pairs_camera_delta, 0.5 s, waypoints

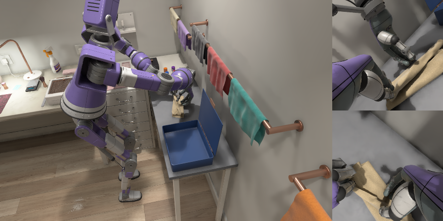R 93 -65 1571, -60 67 44, 76 30 58, 24, tips 15 27 124, 21 66 125, 4 66 125, -12 67 122. L 54 -119 1636, 28 71 65, -95 10 29, 0, tips 14 -40 125, 21 -52 126, 4 -49 125, -13 -47 122. Base. Camera 1757, -6 -75 -65

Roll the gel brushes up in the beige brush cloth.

R: position x=-15 y=-11 z=+24 rotation rx=+1.6 ry=-2.6 rz=-0.4 grip=+1 thumb thumb_x=+0 thumb_y=+0 thumb_z=+0 index index_x=+0 index_y=+0 index_z=+0 middle middle_x=+0 middle_y=+0 middle_z=+0 ring ring_x=+0 ring_y=+0 ring_z=+0 | L: position x=-1 y=+0 z=+0 rotation rx=+1.4 ry=+5.5 rz=-6.4 thumb thumb_x=+1 thumb_y=-9 thumb_z=-3 index index_x=-1 index_y=+7 index_z=-2 middle middle_x=+0 middle_y=+2 middle_z=-1 | base forward=+0 left=+0 turn_left=+0.0
